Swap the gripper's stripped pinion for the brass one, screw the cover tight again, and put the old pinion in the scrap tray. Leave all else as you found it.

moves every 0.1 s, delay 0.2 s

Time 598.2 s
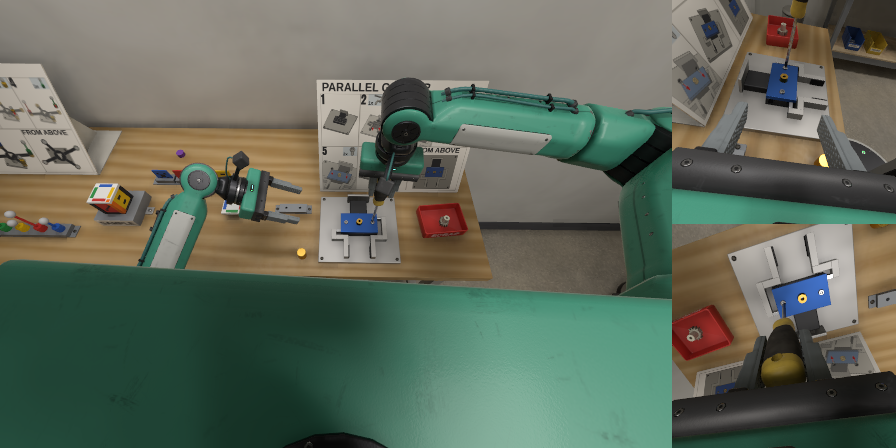C563 R524623333498600501401498489033e617573316 L477639334589545499498500400074e396644253 E504563

R500499498500439499500
R501499500501439499500e500490502
R501499500501438499500
R501499499501438499500
R500498499501438499500
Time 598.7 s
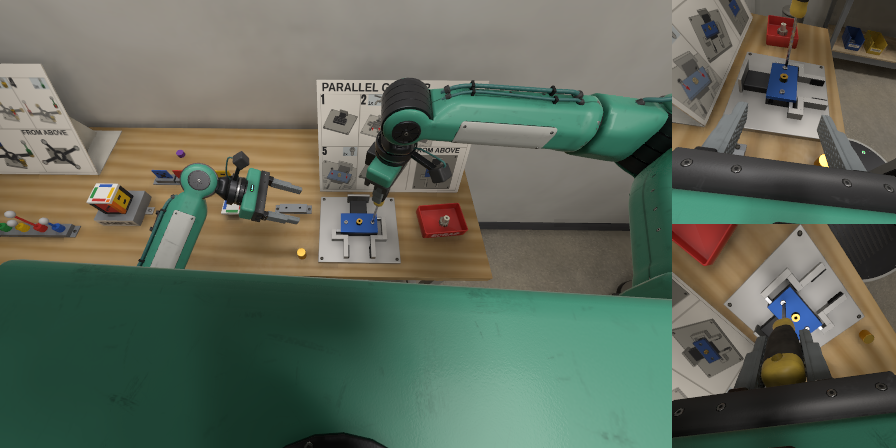C563 R525623333498600501467500406033e617568317 L477639334589545499498500400074e396644253 E504563

R500499499501439500500
R500499499500439500500e500492501
R501499500501439499500
R501499500501438499500
R500500499501438500500
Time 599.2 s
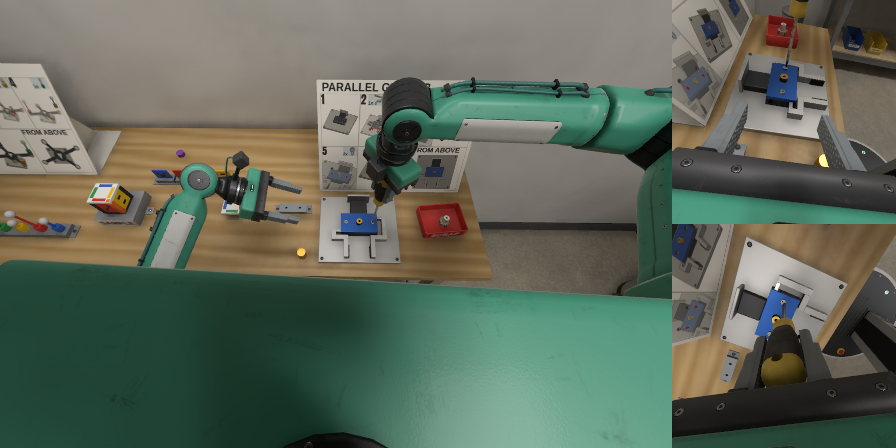C563 R525623333499600501570502429033e617564318 L477639334589545499498500400074e396644253 E504563

R499499499501438500500e500492501
R500499499501438499500
R500498499501443499500
R500499499500464500500
R500499499500486500500
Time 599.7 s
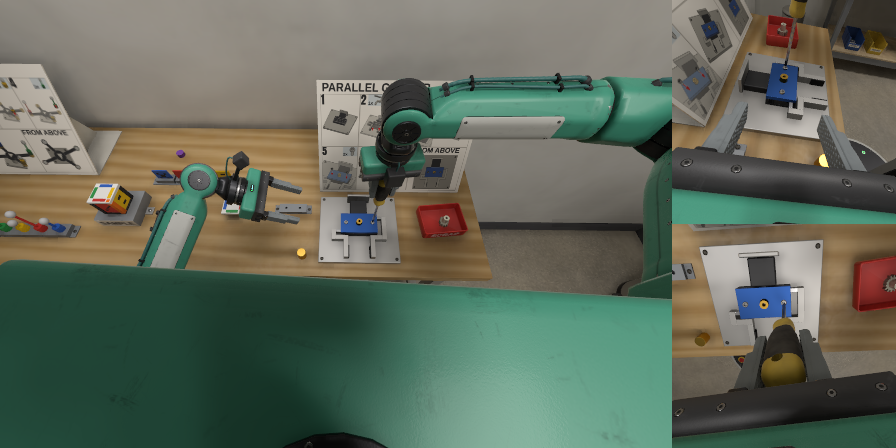C563 R524623333499600501595501531033e617561318 L477640334589545499498500400074e396644253 E504563

hold
hold
R500503499
R501506499500504500500
R501505499500524500500
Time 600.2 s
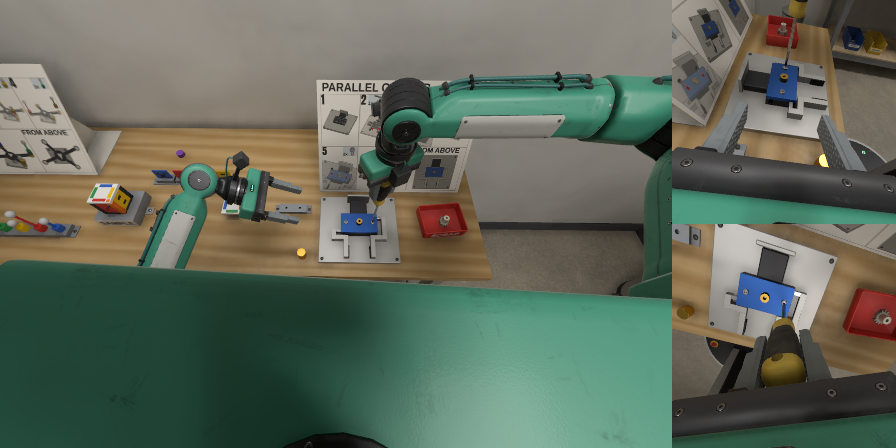C563 R524624333499600501590501543033e617561318 L477640334589545499498500400074e396644253 E504563

R501503499500546501500e500506499
R501503499499558501500
R501503499499561501500
R501502498500561500500
R500502498500560500500e501508499
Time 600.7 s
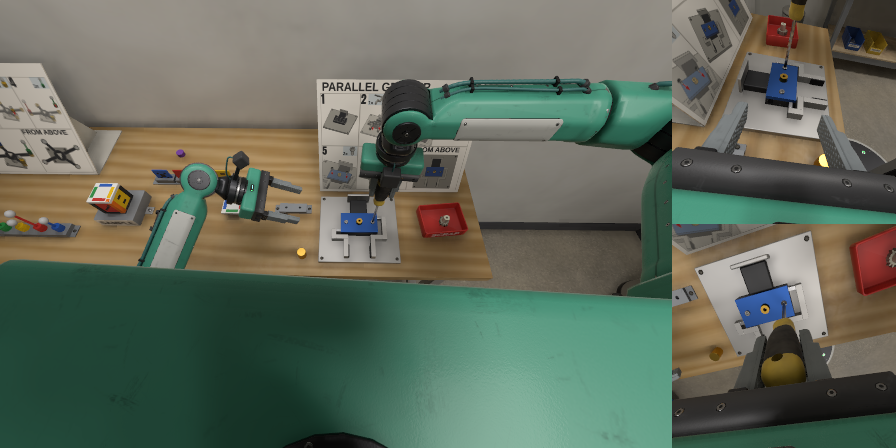C563 R525624334498600501595502468033e617564318 L477639334589545499498500400074e396644253 E504563

R500502498499560501500
R500502498499561501500e500508499
R500502498499561501500
R500502498499561501500
R500502498499562501500e501510498
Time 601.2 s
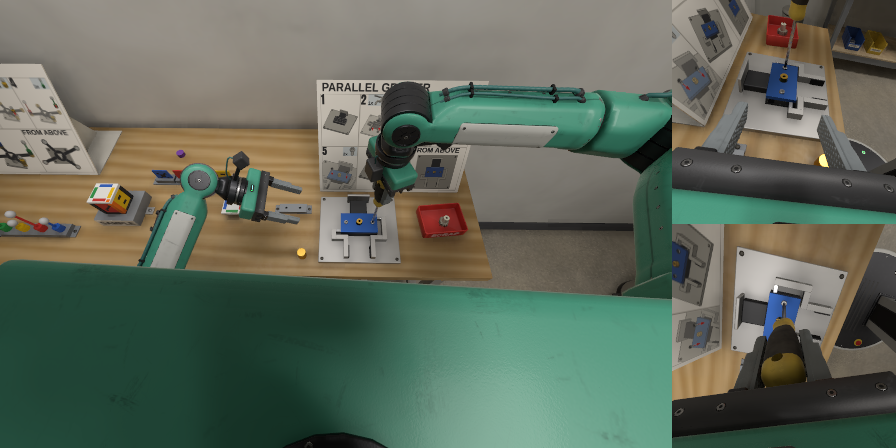C563 R524624333499600502516502401033e617567318 L477639334589545499498500400074e396644253 E504563

R500502498499558501500
R500502499499537501500
R500502499499516501500
hold
hold
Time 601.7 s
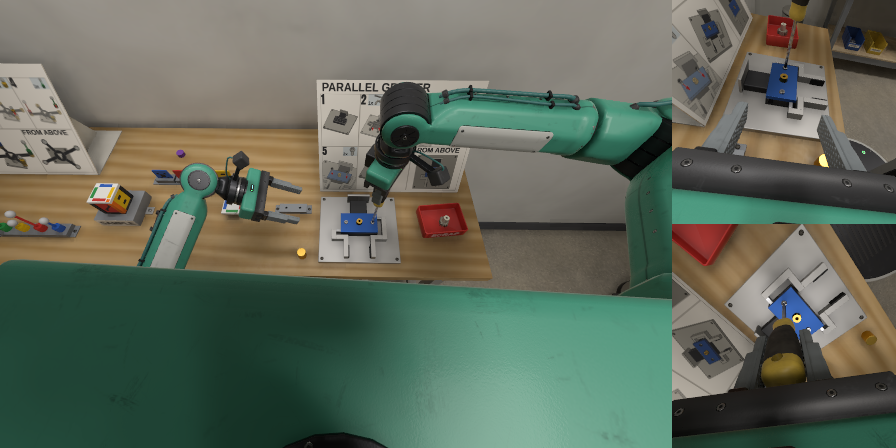C563 R524625333499600502445501417033e617571317 L477639334589545499498500400074e396644253 E504563

R500498498
R500494499499503501500
R501487499499507502500
R500479499499513505500 L500498499500500500486
R499475499498524510500 L502494498
R498472501496535515500e522499484 L505488498
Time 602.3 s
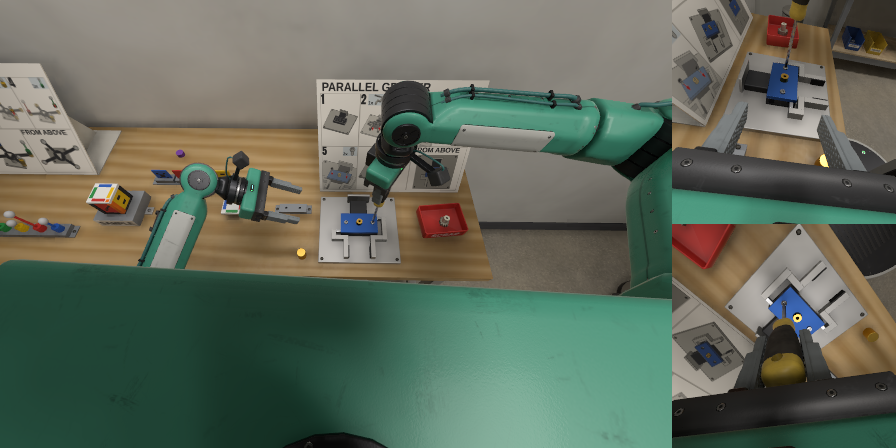C563 R525624332498600501440499420033e618571315 L477639333589545499498500400074e396644252 E504563

R499471500492544519500e526502478 L510479498500500501500
R499471500489548522500e529506473 L514471500500500502500
R501493501484549521500e528516470 L518467503500500503500
R502501506480547521500 L521464507500500503500
R502499506477545521500 L522460508500500503500
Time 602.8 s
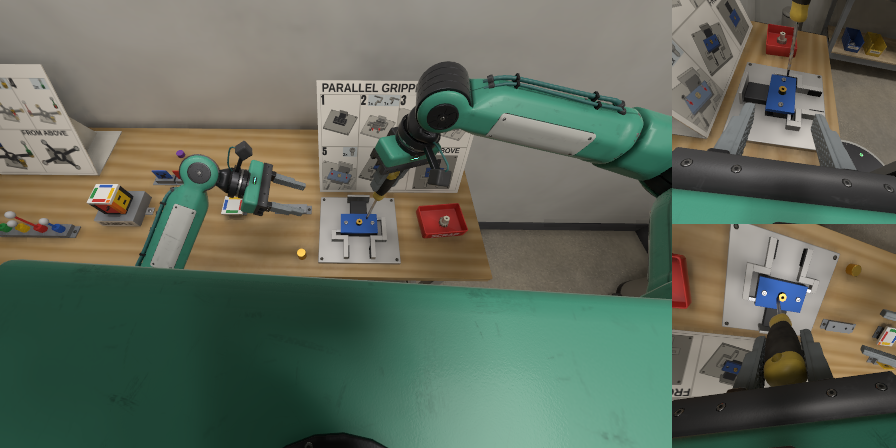C563 R524616335469595501408470476034e631575305 L482630335588547499499500400060e398644262 E504563

R501496503475543520500 L521460505500500503500
R500496501472541520500 L522461503500500503500
R499497501469538522500 L524467502500500503500
R499500502466534524500 L528477502500500502500
R499502503465530525500e511517471 L531488502500499502500
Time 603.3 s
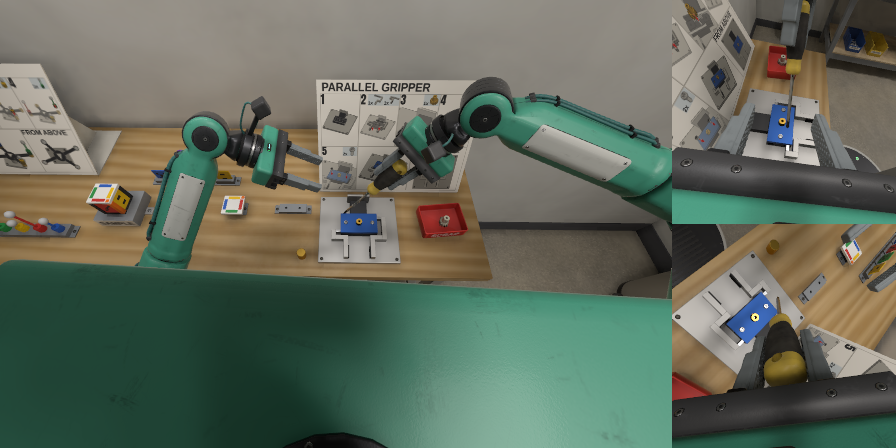C563 R525614337435576500441450563034e641584288 L493610338585552499499500400060e405640283 E504563

R499503502466524525500 L532496501500499502500
R499502501468520523500 L530501499501500502500e525501511
R499502501476514517500 L522503498
R499501500484508511500 L514502499500500501500
R499499500493503505500 L506500499
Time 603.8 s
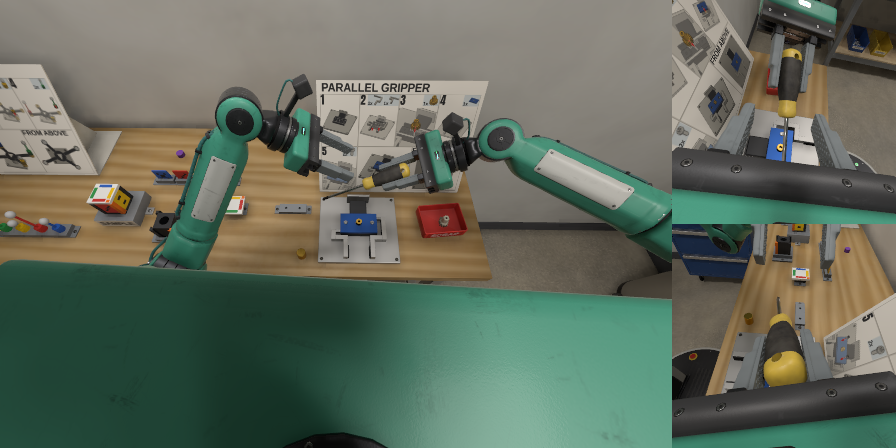C563 R525616339409540500495489599034e644593275 L509607339583556499499500400060e417639291 E504563

R498499499
R498499499500500500500
hold
hold
hold
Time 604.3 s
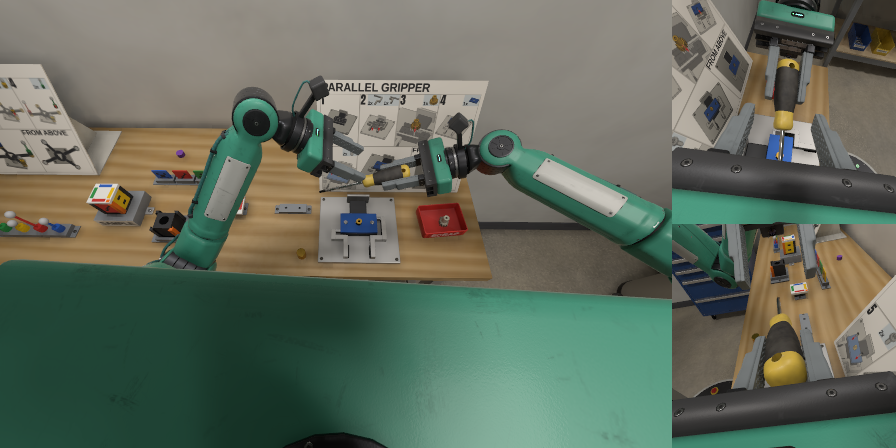C563 R525616339406534501501499600034e644595274 L512607339582557500500500400060e418639292 E504563

L498500499
L497500499
R498499498
hold
hold
hold
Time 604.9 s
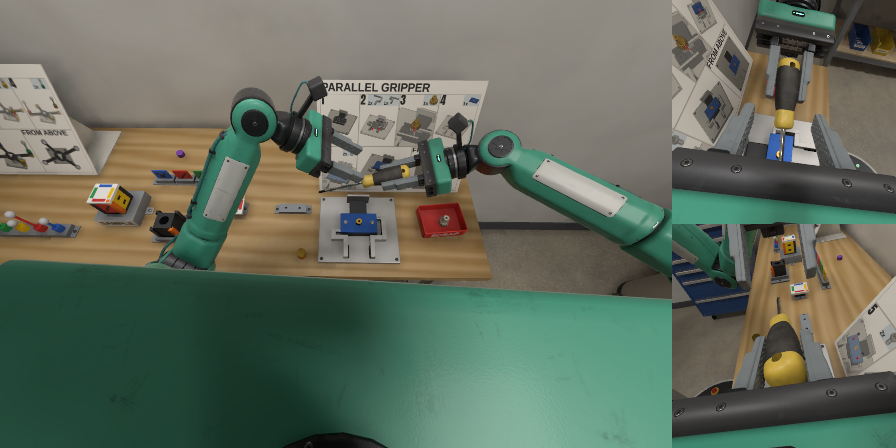C563 R524616339406534501500499600034e644595274 L512607339582557500500500400060e418639292 E504563

L502503498
L506508497
L510514496
L513519496
L513521497
L512519497
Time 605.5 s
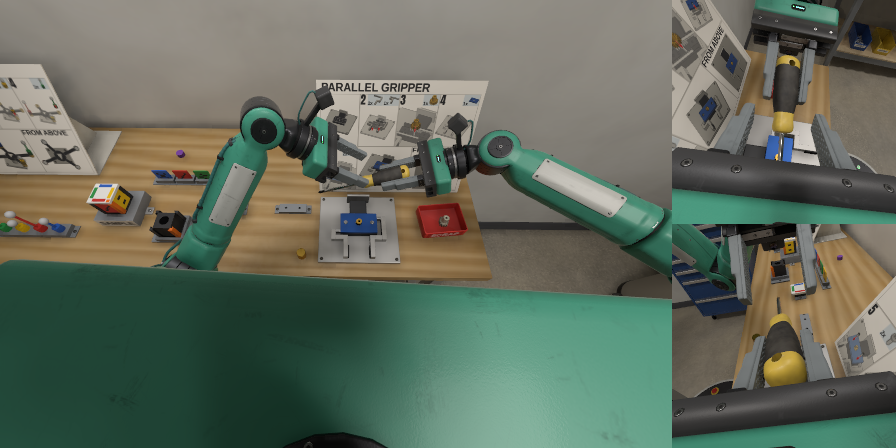C563 R524616339406534501500499600034e644595274 L516613338582557500500500400060e419641289 E504563

L508515497
L504511498
L501506499
L500502499
hold
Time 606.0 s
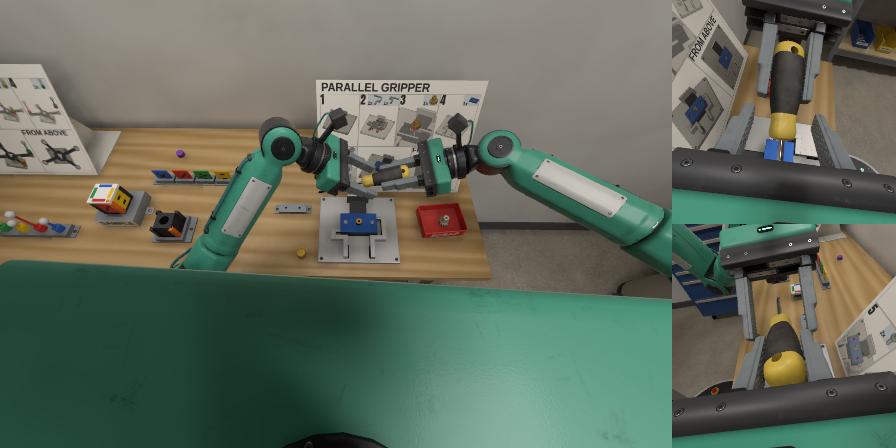C563 R524616339406534501500499600034e644595274 L520621337582557499500500400060e421644285 E504563

hold
L499499499500499499460
L499499499500500499460
L499499499500500500460
L499499499500500500471
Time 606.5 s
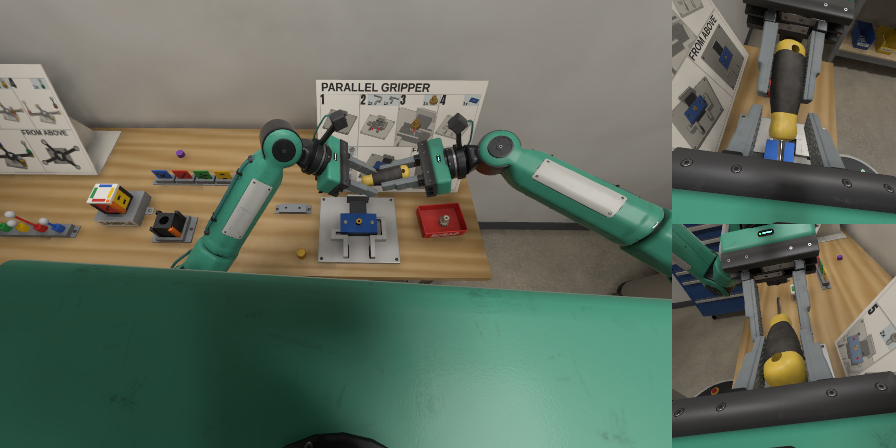C563 R524616339406534501500499600034e644595274 L520621337583556500500500400029e421644284 E504563

hold
hold
hold
hold
R499499500500499500531
hold
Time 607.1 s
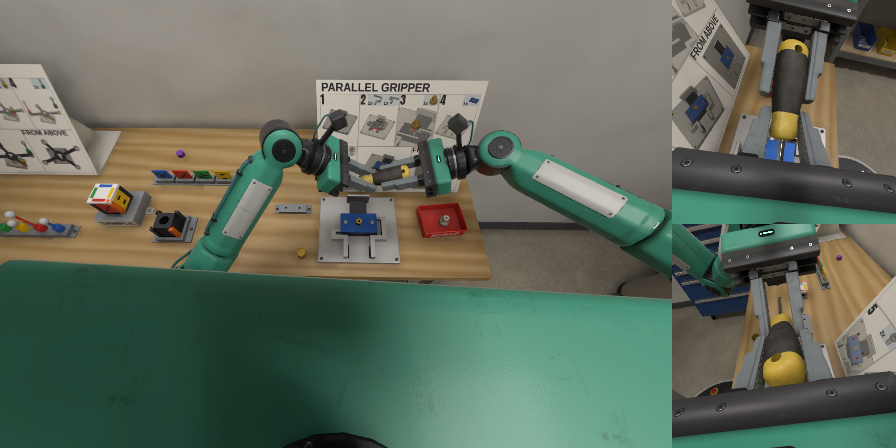C563 R524616339406534501501498600034e644595274 L520621338583556501501499400027e421644284 E504563

R499499499 L499499499
hold
R502498498
R508496498
R518492499
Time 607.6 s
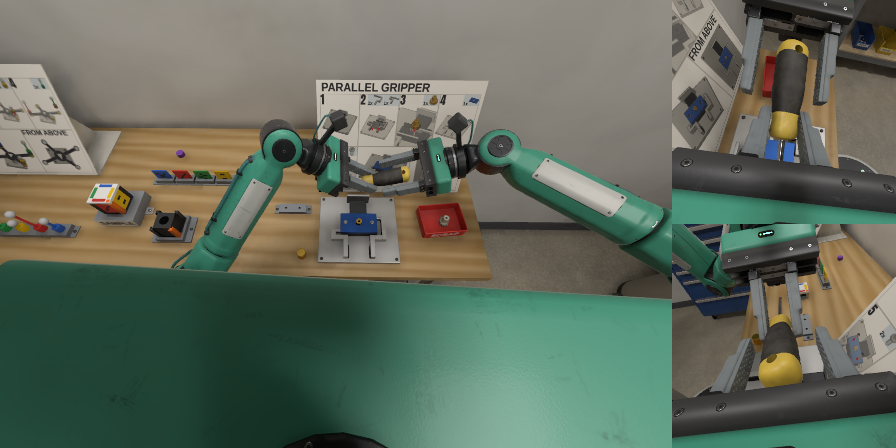C563 R525616339406534501500498600065e644595274 L520621337583556500500499400027e421644284 E504563

R529488499
R540484499500500499540 L494500502
R547482499500500497540 L487502506500500501500
R550480500500500494540 L475504513500500502500
R552479500500500492524 L462507521500500503500
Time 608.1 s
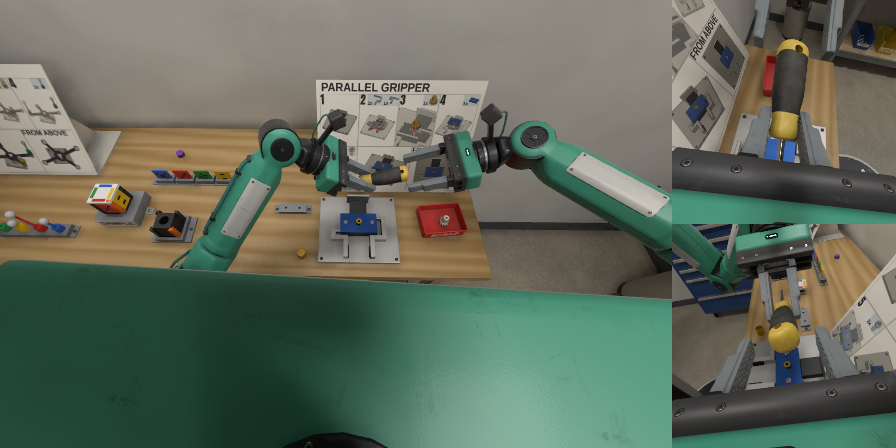C563 R542610339407536501500498600086e651587265 L518622339583556500500499400027e419644284 E504563

R551479500500500491500 L453509526500499503500
R548480499500500491500 L450510528501499503500
R540483499500500492500 L448511529501499504500
R528488499500500494500 L448511529500499504500
R515494499 L447511529500499504500
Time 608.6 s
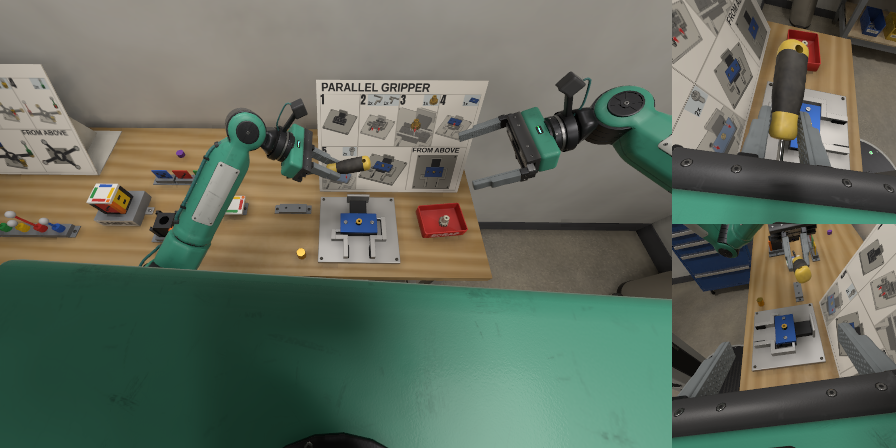C563 R568600339413549501501498600110e658573254 L495626352579561501501500400027e405639286 E504563

R505497500 L447511529500499503500
L449511530500499503500
L453512531500500504500
L460515534500500505500
L470519539500499505500
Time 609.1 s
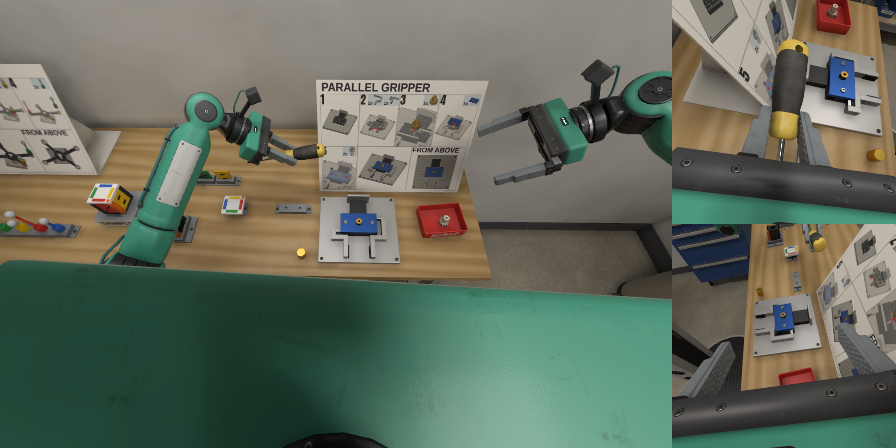C563 R572598339414551501500499600110e658571253 L469633368575566501502499400027e393632289 E504563

L480522542500499505500
L487524544501499505500
L491526546501498505500
L492527547501498505500
L493526545501499505500
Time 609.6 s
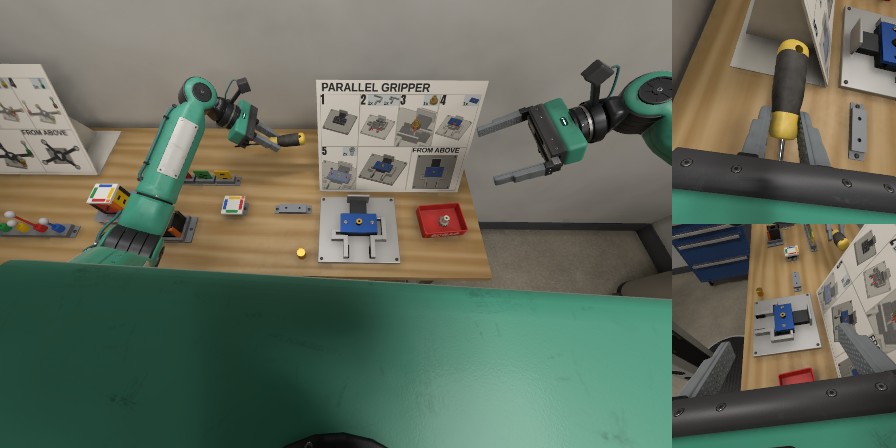C563 R572598339414551501500499600110e658571253 L458645391570572502503499400027e397625302 E504563

L495526541501499505500
L499526534500499505500
L504526525
L508524514501499502500
L509521507
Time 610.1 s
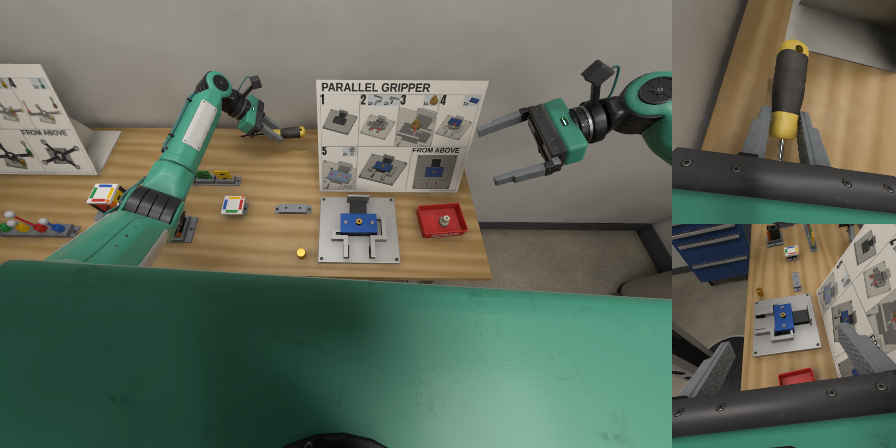C563 R572598338414551501500499600110e658571252 L456659411565576502504499400027e409616317 E504563

L507516502
L503512500
L501508499
L500504499
hold
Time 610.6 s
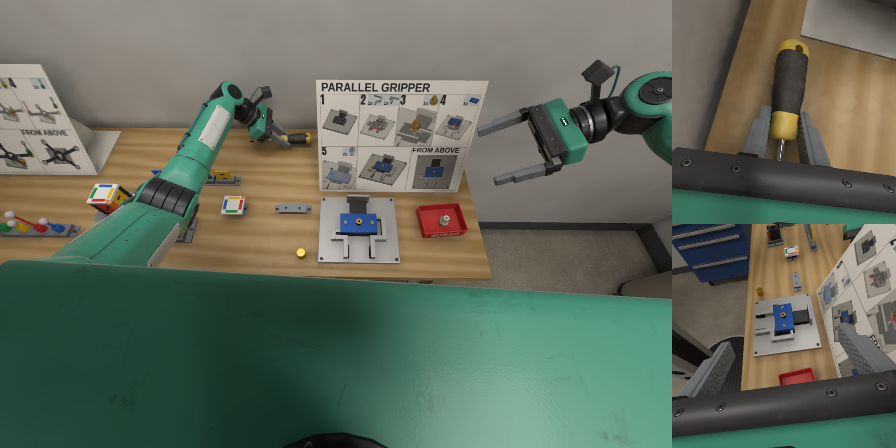C563 R572598338414551501500499600110e658571252 L459668413564577503505500400027e414616319 E504563

hold
L499499499
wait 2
L499499499500500501500
L500499499500500502500
L500499499500500504500
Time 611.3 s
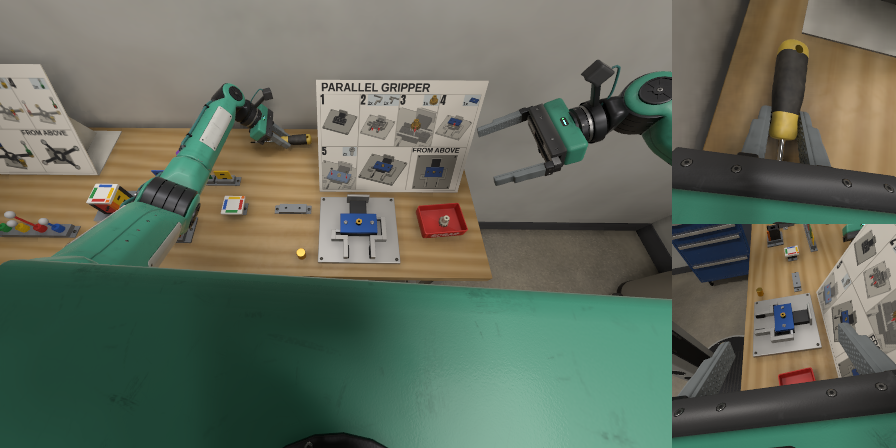C563 R572598338414551501500499600110e658571252 L459668413564577503505500400027e414616319 E504563

L500499498500500505500
L499499498500500504500
L499500499500500504500
hold
L499500499
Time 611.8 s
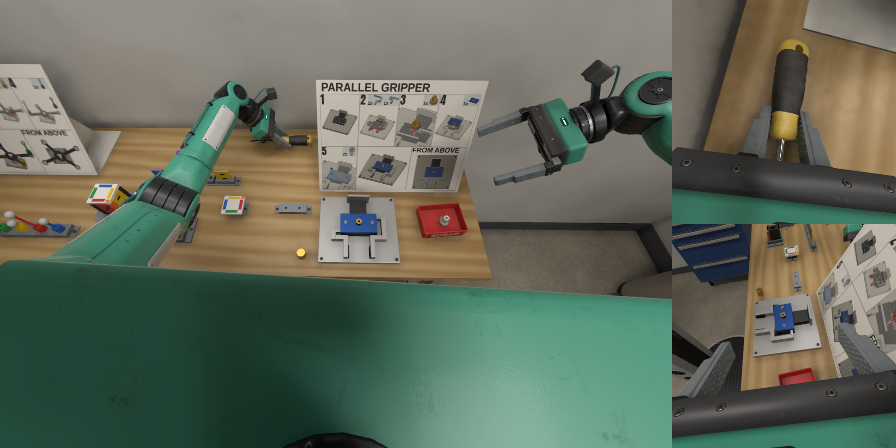C563 R572598338414551501500499600110e658571253 L460668413558581503504500400027e414615319 E504563

hold
hold
hold
L499500499500500501533
hold
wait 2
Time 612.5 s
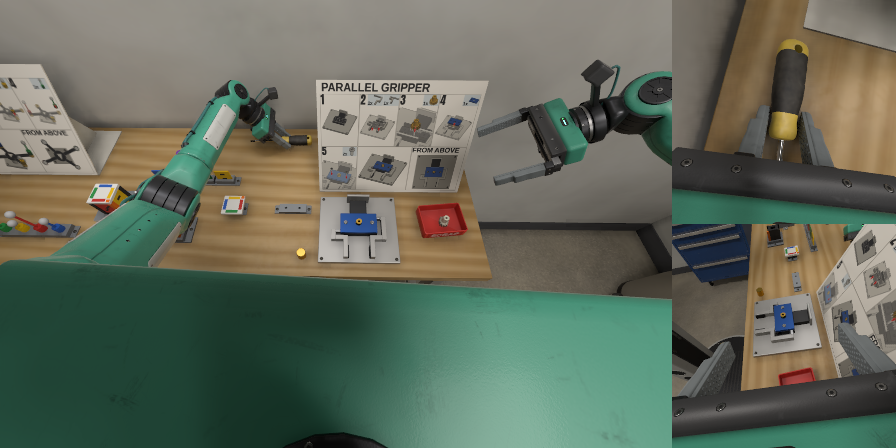C563 R572598338414551501500499600110e658571253 L460669413557582502504500400053e414615320 E504563

hold
hold
L499497499
L499493499
L499485498
L500477497
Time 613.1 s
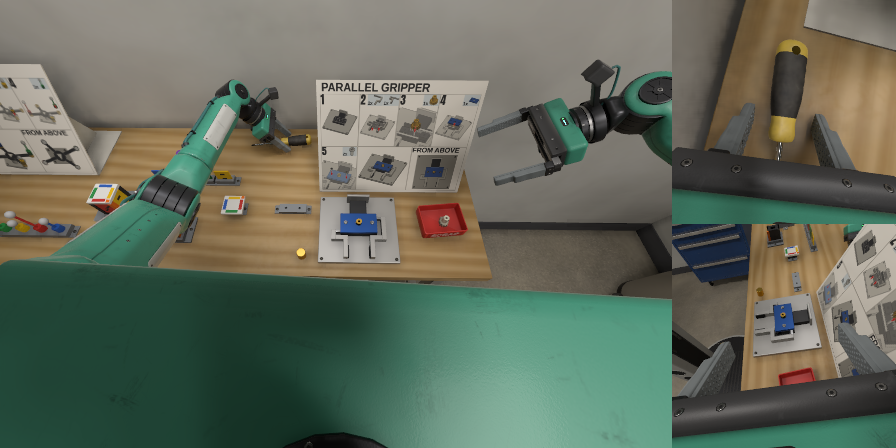C563 R572598338414551501500499600110e658571252 L460668413557582503504500400060e414615320 E504563

L500471492500500500540
L500467484500500500540
L499466475500500499535
L499466467
L499469463e477509481
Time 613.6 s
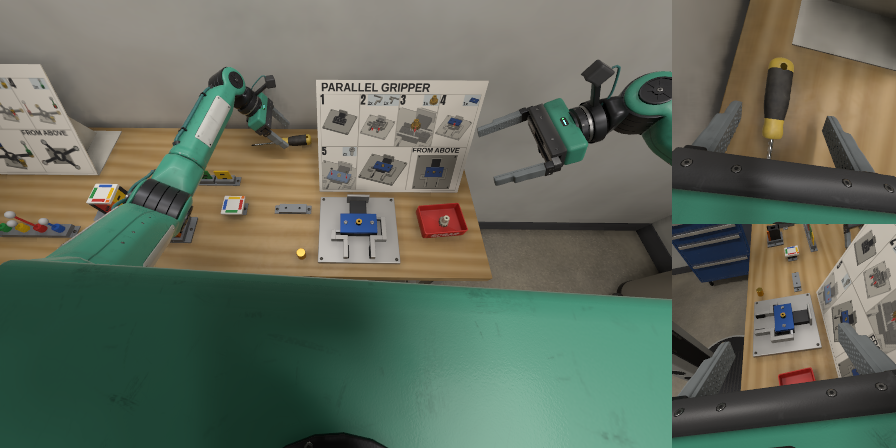C563 R572598338414551501500499600110e658571252 L460655409556583503505501400100e407617315 E504563

L500470464e479506483
L500476470
L500483479
L500490488
hold
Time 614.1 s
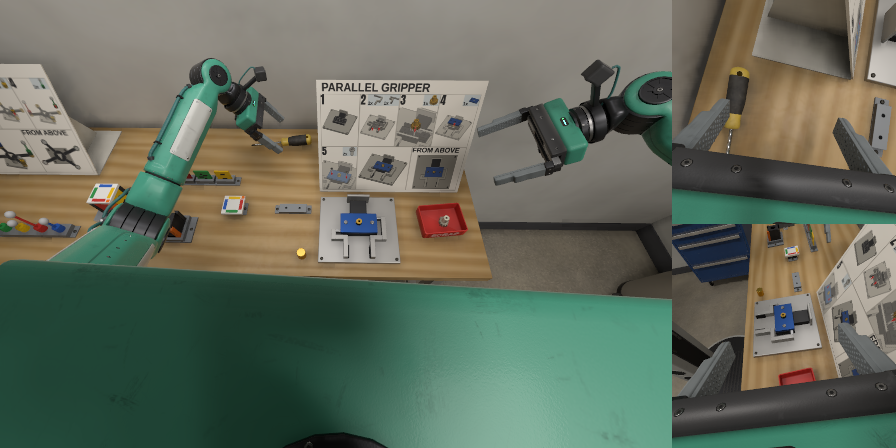C563 R572598339414551501500499600110e658571253 L460640392557582504505501400110e397621306 E504563

hold
hold
L499499499
hold
hold
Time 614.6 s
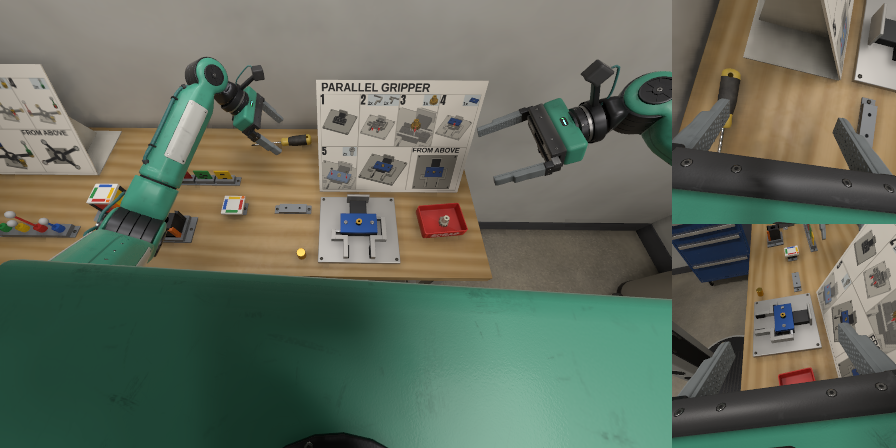C563 R572598339414551501500499600110e658571253 L460639391557582503505500400110e397621306 E504563

hold
hold
hold
hold
hold
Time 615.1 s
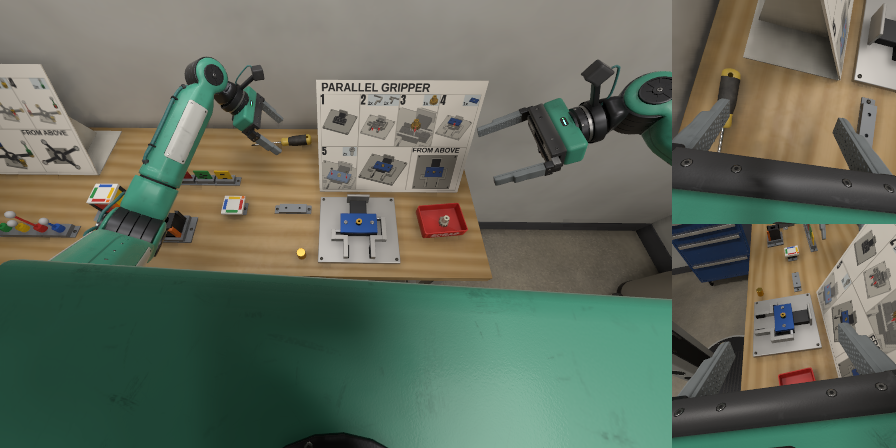C563 R572598339414551501500499600110e658571253 L460639391557582503505500400110e397621306 E504563

hold
hold
hold
hold
hold
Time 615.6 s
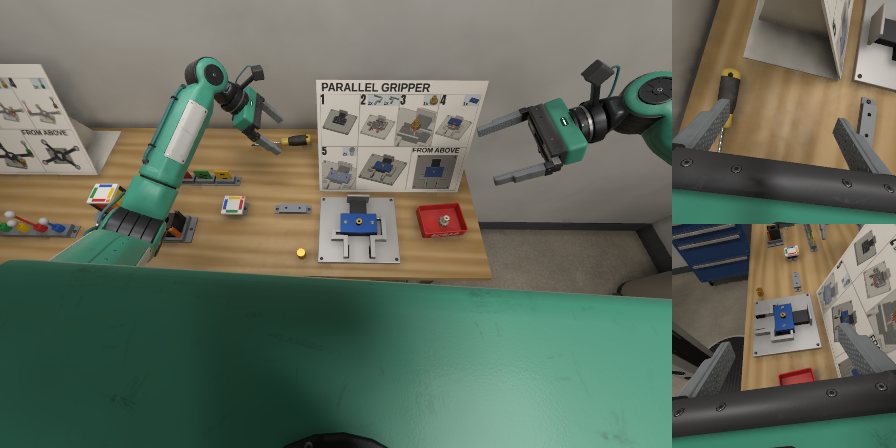C563 R572598339414551501500499600110e658571253 L460639391557582503505500400110e397621306 E504563

done
